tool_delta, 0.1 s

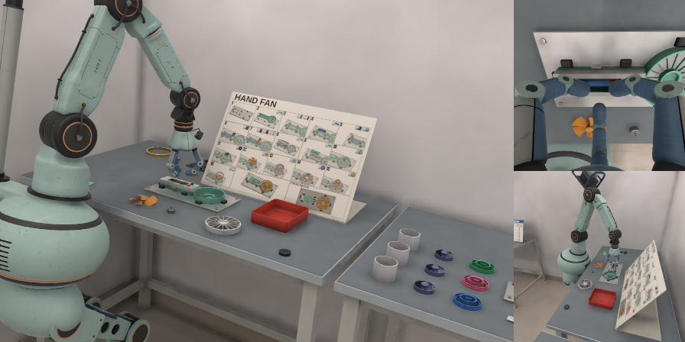R -191 588 1729, 0 100 0, 50 0 -87, 27, tips 0 -21 133, 19 11 133, -18 11 133. Base. Camera 646, 3 30 95, 100 -9 0

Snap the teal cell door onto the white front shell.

R500500499500500500501t500500501i500500500m500500500 B500500500
